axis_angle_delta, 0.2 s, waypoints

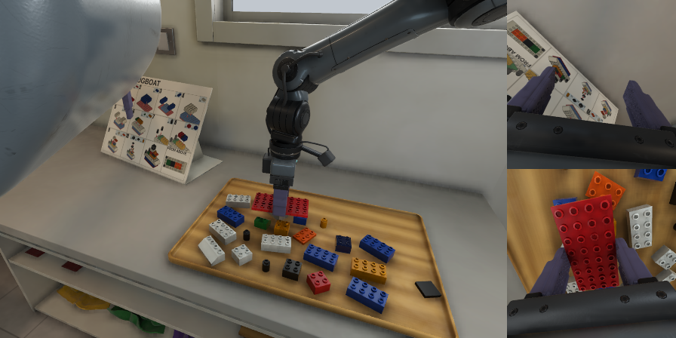R 369 -327 77, 1 0 -100, -95 30 -1, 63. L 632 113 209, 0 0 -100, 0 100 0, 94. Base. Camera -158 -197 451, 87 -10 -47, -11 -99 2

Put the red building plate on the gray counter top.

right position: 0.7 5.3 0.0; rotation: 0.81 0.41 -0.41 0.3; gripper: 5.0
left position: 0.0 0.0 0.0
base: 0.1 0.0 0.0
